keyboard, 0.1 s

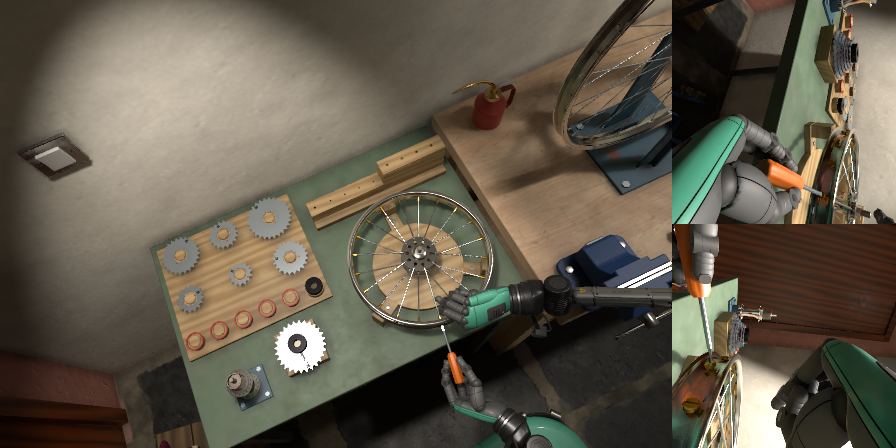R 103 1034 266, -76 42 50, -64 -31 -71, 0, tips 21 44 80, 17 48 125, 6 44 75, -10 40 66, -23 39 60. L 128 1124 145, -28 -17 95, 76 -64 11, 11, tips 15 -32 124, 23 -59 125, 6 -57 125, -10 -43 56, -22 -42 50. Base. Camera 1181, -10 91 39, 99 11 0

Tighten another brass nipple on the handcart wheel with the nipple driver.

L> f1 s1 i1 l2 x11
